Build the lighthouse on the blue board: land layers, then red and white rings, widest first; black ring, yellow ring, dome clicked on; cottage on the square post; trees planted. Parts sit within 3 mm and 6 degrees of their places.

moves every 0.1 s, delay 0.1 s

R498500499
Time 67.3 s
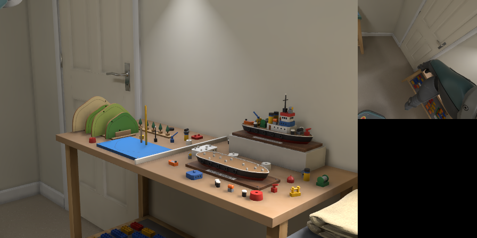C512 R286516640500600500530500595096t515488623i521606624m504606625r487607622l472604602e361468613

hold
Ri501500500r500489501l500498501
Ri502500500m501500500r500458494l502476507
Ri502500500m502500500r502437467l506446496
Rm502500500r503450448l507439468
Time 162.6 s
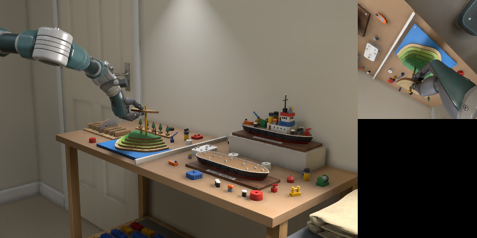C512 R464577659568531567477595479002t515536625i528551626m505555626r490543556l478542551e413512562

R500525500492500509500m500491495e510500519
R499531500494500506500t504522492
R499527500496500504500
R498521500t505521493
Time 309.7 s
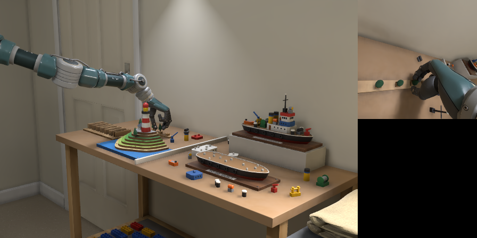C512 R480605715499600503597501523016t515529624i524560625m507559625r490541566l479539559e397540651

Rt500504500i500495500m500494500
Rt500502499i500498499m500498499
Rt501507498i499497498m499497497r500500499l500500499
R497499499t501513496i498495497m499494496r500500497l500500497
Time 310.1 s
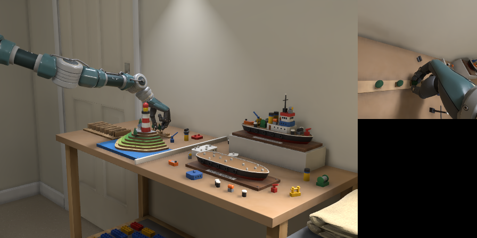C512 R481605715499600503597501523010t515531625i524556626m507556626r490541566l479539559e397540651

Rt501514496i498494498l501500497
Ri499493498r500500497
Rr500500497l501501498
Rm500494497l500500498
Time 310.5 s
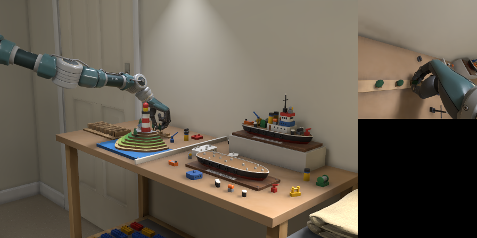C512 R480605715499600503597501523008t515533624i524557625m506556625r490540562l479539556e397540650

R498498499i498493497r500500497l500500498
Rl500500498
R497498499r500501497l500501498
hold
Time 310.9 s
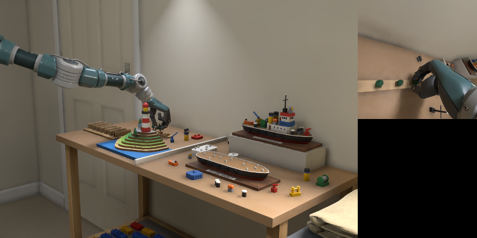C512 R480605715499600503597501523008t515533624i524556625m507555625r490540559l479539554e397540650

hold
Rm499494498r499501498l500501499
R498495499
R498489499
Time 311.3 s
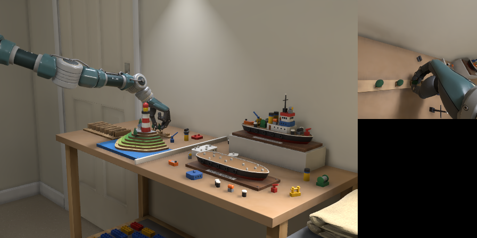C512 R480605715499600503597501523008t515533624i524556625m506555625r490541557l479541552e397540650

R498479499
R498468499
R498456500500501500500
R498447500500502500500
